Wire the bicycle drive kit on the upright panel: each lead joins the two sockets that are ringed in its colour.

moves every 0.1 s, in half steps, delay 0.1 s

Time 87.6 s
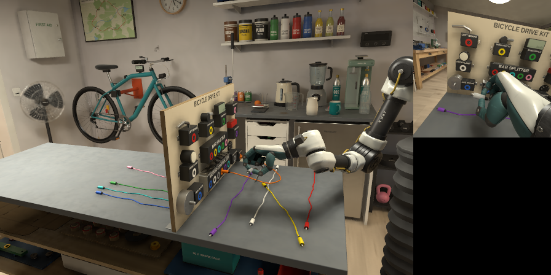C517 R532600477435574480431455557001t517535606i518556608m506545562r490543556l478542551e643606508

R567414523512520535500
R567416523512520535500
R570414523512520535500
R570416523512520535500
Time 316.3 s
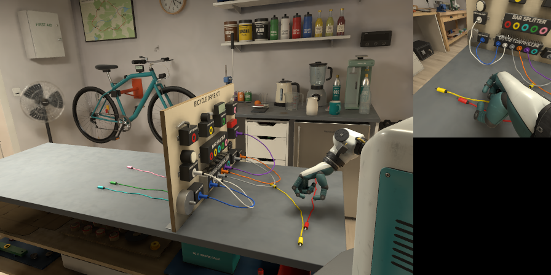C517 R577625466480587456409500542012t517528606i518566608m506544574r490540566l478540560e645586407

R498496497502500499500
hold
hold
R492514479t500501500i500499500
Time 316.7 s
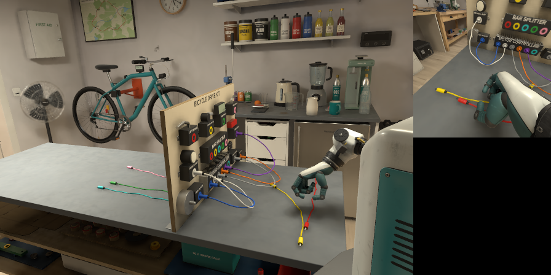C517 R577625466480588456409500542012t517528606i518566608m506544574r490540566l478540560e645586407

R484532461t500504499i500496499m500500499r500501498l501500499
R478546443500498500500t500501500i500499500m500500501r500500499l501500500
R477544442t500503499i500497499m500500499r500500499l501500499
R483544456t500499500i500499500m500500501r500500501l500499500
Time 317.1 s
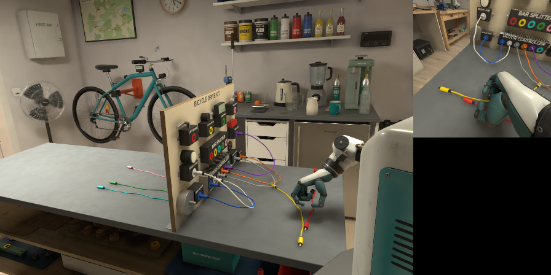C517 R575631460480588456409500541008t517530606i518564607m506544573r490540565l479540559e647588403

R490540476t500502499i500497499m500500499r500500499l500500499
R498534492t500498501i500501501m500500501r500500501l500500501
R499524498t500500501i500501501
R499512498
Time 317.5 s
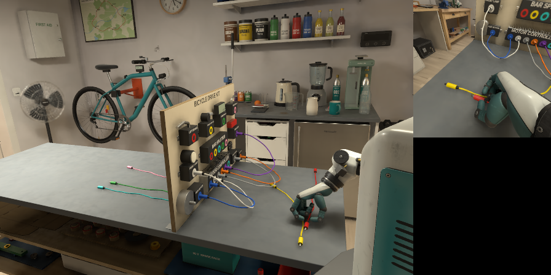C517 R573639454480588456409500541007t517531605i518563607m506543573r490540565l479539559e647593399

R499502498
R506500494
R512502493
R514504492
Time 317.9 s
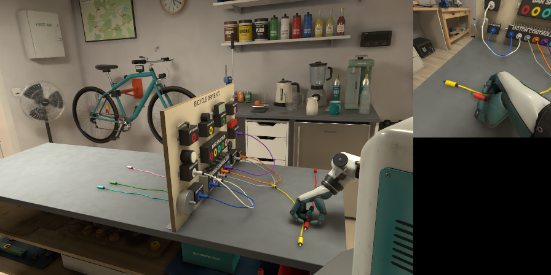C517 R573641454480588456409500541008t517531606i518564608m506543574r490540566l479539560e646594398

R512506493t500505500i500495500
hold
R501504497i499500500
hold
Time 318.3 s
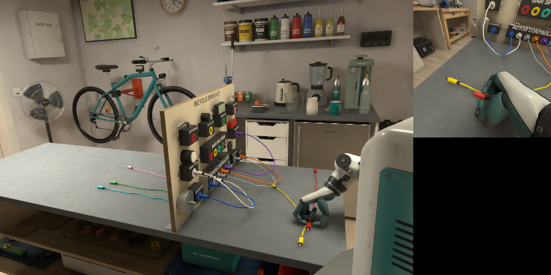C517 R575642453480588456409499541004t517534606i518562608m506543574r490540566l479539560e649592398

hold
Rt500501500
Rt500501500
Rt500502500
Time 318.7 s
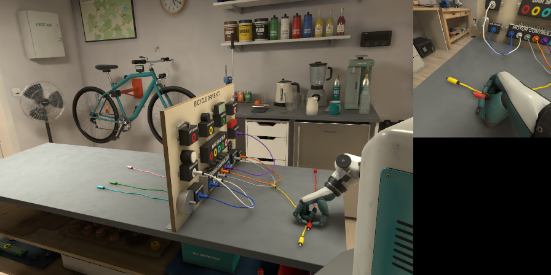C517 R575642453480588456409499541002t517536606i518562607m506543574r490540566l479539560e648592398

hold
Rt500502500
R500498500t501498499i500500501
R500490500t500500498i500498500m500500498r500500498l500500499
R507486496t501503497i501495499m500500497r500500497l500500497
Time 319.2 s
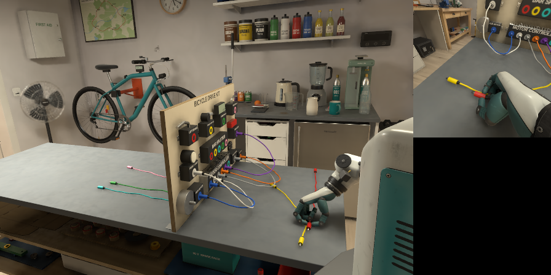C517 R575642453480588456409500541001t518537606i518563607m506543574r490540566l479539560e648592398

R519488489t501504498i501495498m500500497r500500497l501500497
R524498486t501504498m500500497r500500497
R514508489i500496498m500500497r500500497l501501498
R504512495t500503499i500497499m500500498r500500498l500500498
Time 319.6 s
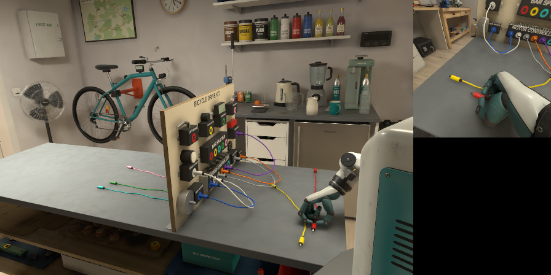C517 R578641451480588456409500541000t518537605i518561607m506544570r490540563l479539557e653587398

Rt500499500i500499500m500500501r500500501l500500501
Rt499494501i499502501m500500502l500499503
Rt499492502i499504501m500500502r500500502l500499503
Rt499493502m500500502r500500502l500500502
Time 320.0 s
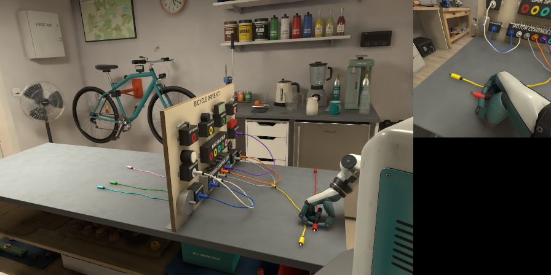C517 R579642451480588456409500541003t518534605i518561607m506543570r490540563l479539558e653588397

Ri500504501m500500502r500500502l500500502
Ri500503501m500500502
Rm500500502r500500501
Rt500504500i500496500m500500502
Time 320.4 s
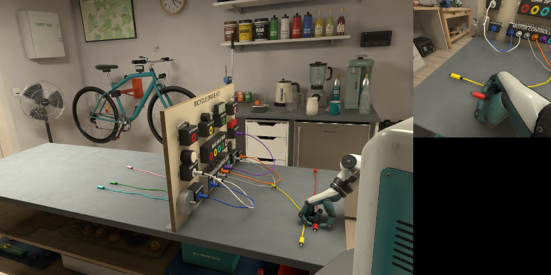C517 R579642451480588456409500541009t518530606i518565608m506543573r490540565l479539560e653588397

hold
Ri500495500
Ri500495500
Rt500501500i501495500
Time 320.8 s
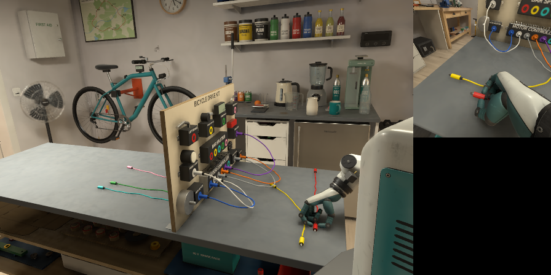C517 R579642451480588456409500541004t518534606i518562608m506543574r491540566l479539560e653588397

Rt500497500i501495500
Ri501494500
Rt500501499i500498498l500500499
Rt500505498i500496497m500500498r500501498l500500498
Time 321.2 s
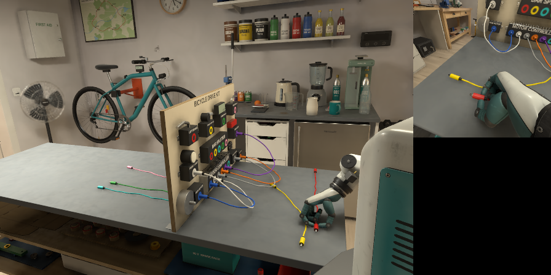C517 R578642452480588456409500541004t518532606i519557609m506543574r491540566l479539560e653588397

Rt500508497i501495496m500500497r500500497l501500497
Rm500500497
R499500498m500500497r500500497l501501497
Rm500500497r500500497
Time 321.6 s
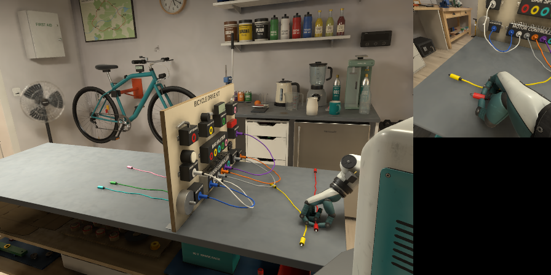C517 R579642451480588456409500541000t518535605i519557607m506543571r491540563l479539557e653588397

Rm500500497l500500498
Rm500500497r499500497l500500498
R498498497t501506497i501493497m500500497l500500498
R498492497t501509496i501490496m500500497r500501497l500501498
R499482498t501510495i501490495m500500497r500501498l500501498
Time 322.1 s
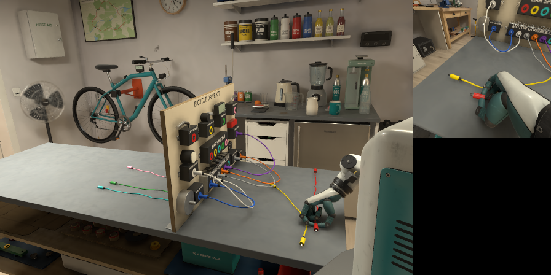C517 R579642451480588456409500541000t518535605i519557607m506543566r490540559l479540553e653588397

R499472498t501509496i502491496
R500464500t501506498i501494497m500501498r500501499l500501499
R500452504500502500500t501504499i501495498l500501499
R500440516498504501500m500501499r500501499
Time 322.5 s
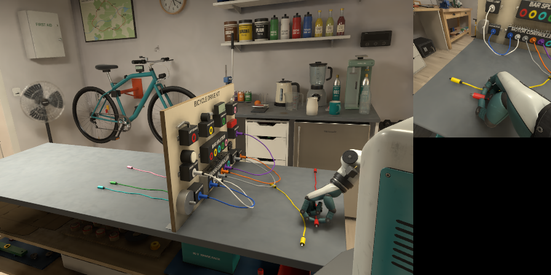C517 R579637452480588456409500541000t518535606i519557608m506544564r490541557l478541552e655584399

R504428535499506503500t500505498m500501499r499501499
R509420553499510505500
R513414564500514507500
R514408571498516508500
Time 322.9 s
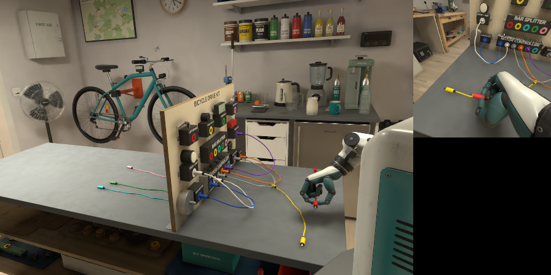C517 R580623459476587457411498546001t517535606i519557608m506545562r490542556l478542551e657574403

R519406570498516508500
R521406567499516510500
R526404566501518509500
R526404563502520511500
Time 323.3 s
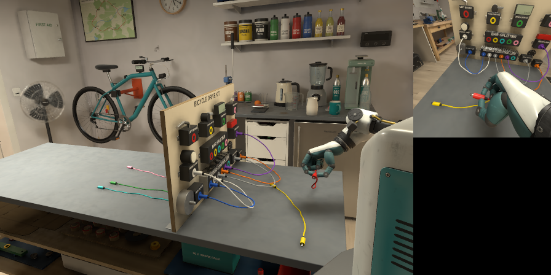C517 R583605474466585459417493555001t517535606i519557608m506545562r490542556l478542551e656568409

R528402562502520511500
R528404558500520512500
R529400557501520513500
R530400554501522513500
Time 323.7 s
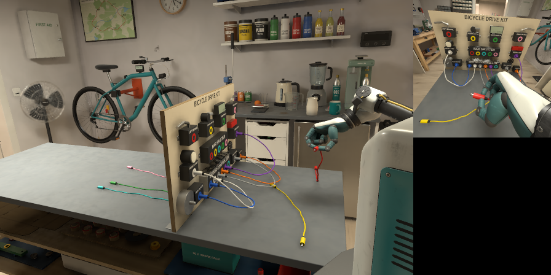C517 R589587486454582465426487566001t517535606i519557608m506545562r490542556l478542551e654563412

R531398551504522514500
R530398547504522514500
R529396545504524514500
R526394543502524515500t501506497r500501500
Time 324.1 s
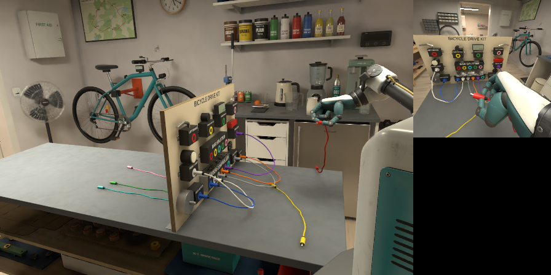C517 R595567498442577474439479576001t517535606i519557608m506545562r490542556l478542551e651559416

R519394540502526515500t501507497i501494497
R508392537503526517500t501506497i501495497
R485394530502528515500t501507497i501494497
R461396521503528512500t501508496i501493496
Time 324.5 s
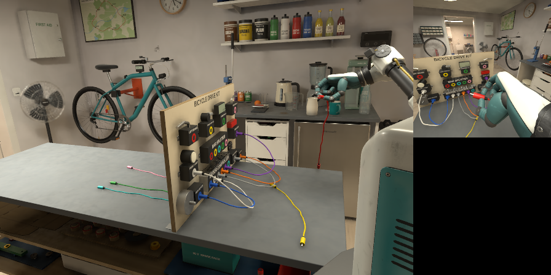C517 R598546507431571486455473585001t517535606i519557608m506545562r490543556l478542551e646556421

R432408508502528511500t502509496i502492496
R414418496502526508500t502510495i502491495
R401436482501526506500t501509496
R398446470503524505500t500505497i500495497
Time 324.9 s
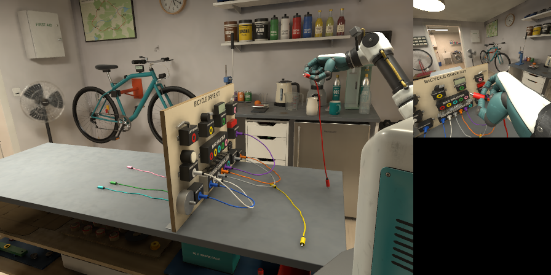C517 R584529509425566500474469591001t518535606i519557608m506545562r490543556l478542551e638558425

R395458458504524507500
R396464448505524509500t501506497i501494497
R399472437505524509500t501508496i501493496
R406476428506524510500t501509496i501492496
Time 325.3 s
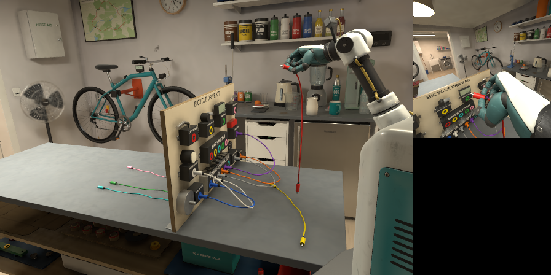C517 R564521501423562515491466594001t518535606i519557608m506545562r490543556l478542551e626565429

R414480419509524511500t502510495i502491495
R426482411509524511500t501511495i502490495
R439482406507524512500
R452484405505522513500
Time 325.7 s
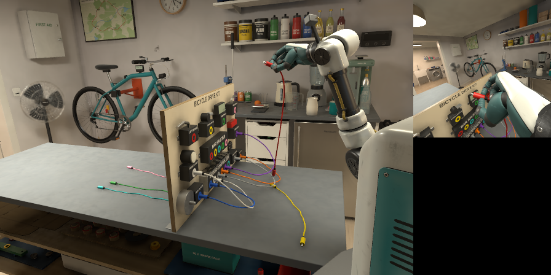C517 R548518486422555531509461592001t518535606i519557608m506545562r490543556l478542551e603577429

R462488406505520513500i502490494
R471496408502520511500
R475510415498518508500
R476528426491518505500
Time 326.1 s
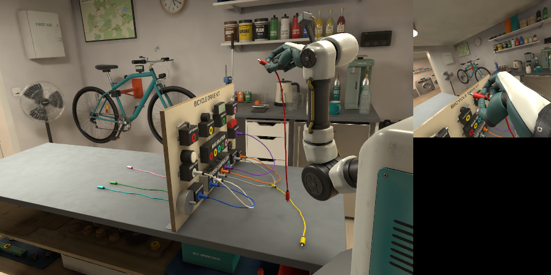C517 R541516469423547543526461588001t517536606i520557608m506545562r490543556l478542551e571583420

R473560458483518499500
R467586492477516493500
R467602522474514488500
R469602537472512484500t501507496i500493496
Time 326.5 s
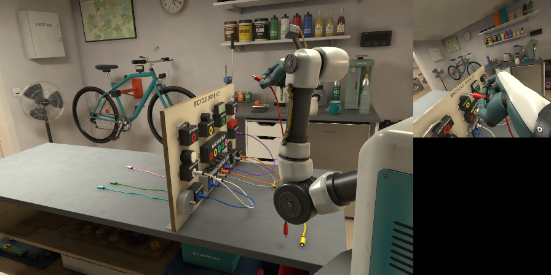C517 R536529462428552546536472589001t517535606i520557608m506545562r490543556l478542551e549587402

R471600545474510483500t502504498i500495498
R473598549475508482500
R475596552475510482500
R479594555475510482500
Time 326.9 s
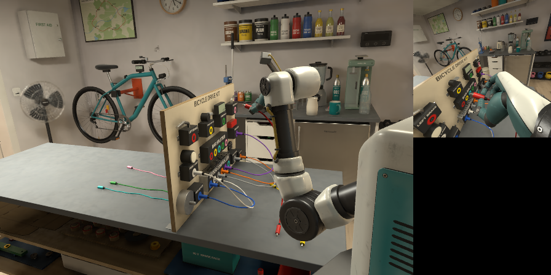C517 R531550472437567540540483590001t518535606i519557608m506545562r490543556l478542551e551594396

R480594556476510484500t501506497i501494497
R481596558478508483500t500508496i501493496
R483596557479508485500i501492496
R485594556482506485500t501510495i501491495
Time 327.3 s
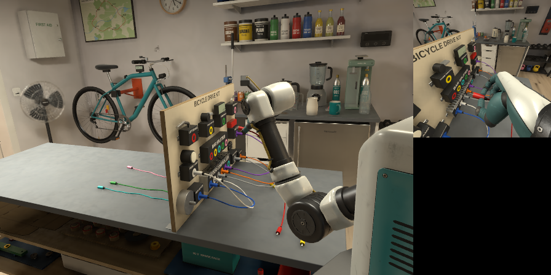C517 R527571483448580531544493590001t518535606i519557608m506545562r490543556l478542551e556597398

R482594555483506487500t502511495
R476588554487506489500t502511494i502490494
R464576545491504493500
R455560534495502496500
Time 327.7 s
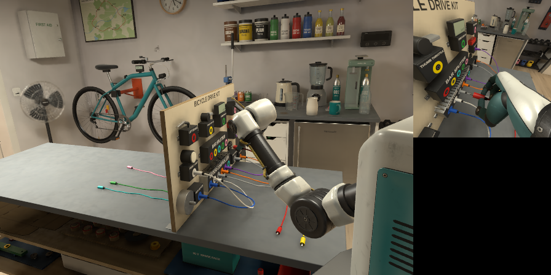C517 R523590494456587523547500588001t518535606i518557608m506545562r490543556l478542551e559596401

R451538523
R454522516
R459512513
R467508511t501507496i502493496
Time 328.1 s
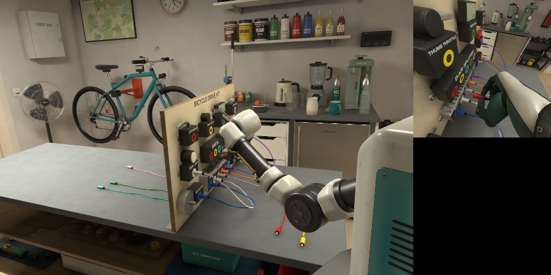C517 R514598500458588522548501588001t518535606i518557608m506545562r490543556l478542551e556593402

R481502507t501504498i501496498
R493498500
hold
Rt500505498
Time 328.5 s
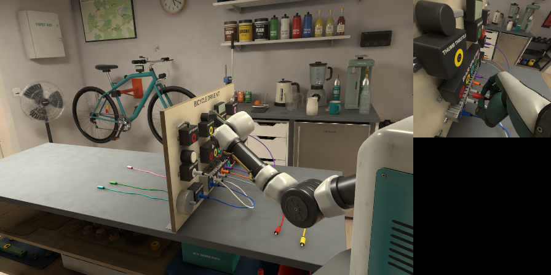C517 R511599501458588522548501588001t518535606i519557608m506545562r490543556l478542551e554590403

hold
hold
R489498502503506501500
R480498505503512501500
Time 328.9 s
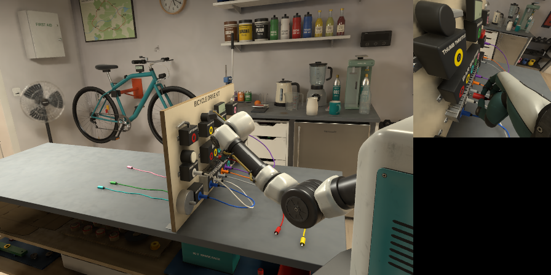C517 R511599501458588523548501588001t517535606i519557608m506545562r490543556l478542551e554591403

R475496505
R481494504
R486494504
R488498503
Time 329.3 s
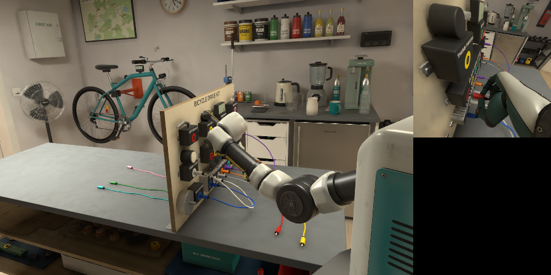C517 R507599503459587526552500585001t517535606i519557608m506545562r490543556l478542551e551587403

R488496503
R489496502
Rt502506497i501494497
R492498498t502507497i501493496
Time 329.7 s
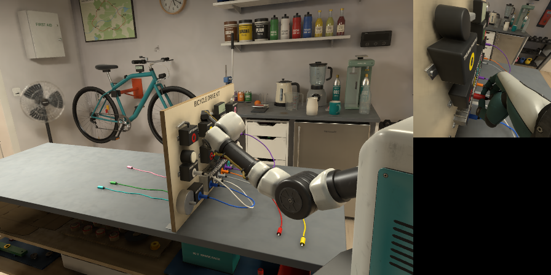C517 R506599504459587526552500585001t516535606i519557608m506545562r490543556l478542551e550585404

Rt503508496i501492495
R493496497t503509496i502491495
Rt503510495i502490495
Rt503512494i502489494
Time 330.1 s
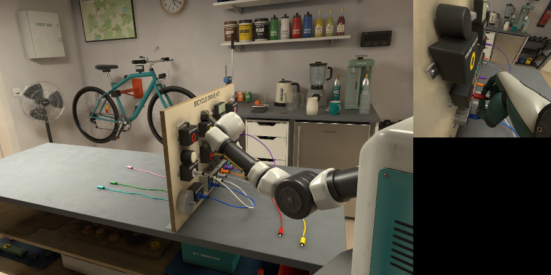C517 R505599504459587526552500585001t517535606i519557608m506545562r490543556l478542551e550585404

R488496500t504519489i503483488m500500501
R480494502t505523485i505479485
R474492504
R472492503
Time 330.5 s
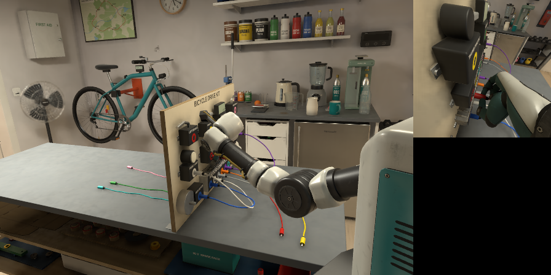C517 R505599504459588526552500585000t516536605i519557608m506545563r490543556l478542551e550584404

R472492503
Rt506522486i505478484m500500499
R488494500
R497496499
